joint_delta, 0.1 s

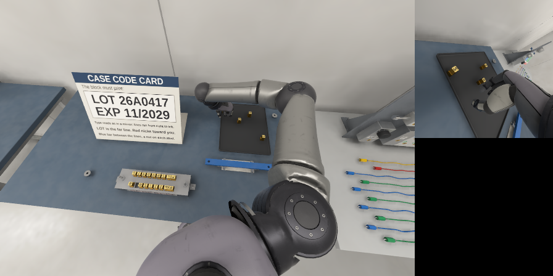R joints 93 49 68 91 -111 -100 145, 495 -292 76, 1 0 -100, -19 -98 0, 11, tips 13 22 104, 13 56 105, 5 36 62, -9 34 55. Torso joints 832. Base. Head -25 59. Camera 112 -30 639, 46 -21 -86, -42 -91 0

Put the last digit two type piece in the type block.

R473436506304511543412499t500500500i500500500m500500500r500500499 T502 B500500500
